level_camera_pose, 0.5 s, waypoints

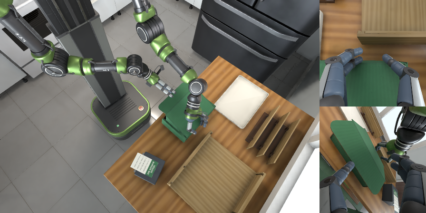R 61 839 449, 80 34 -49, 2 -84 -55, 85, tips 0 -52 145, 12 50 147, -12 50 147. L 204 903 275, 36 85 -39, -74 0 -68, 45, tips 0 31 145, 12 -31 146, -12 -31 147. Base. Camera 993, 0 92 40, 100 0 0
R515710362580534451502416445085t500500500i500500500m500500500 L551726319536585461426500432045t500500500i500500500m500500500 B500500500

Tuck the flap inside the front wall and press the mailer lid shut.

R524711354580534450502416446085t500501500 Lm500501500
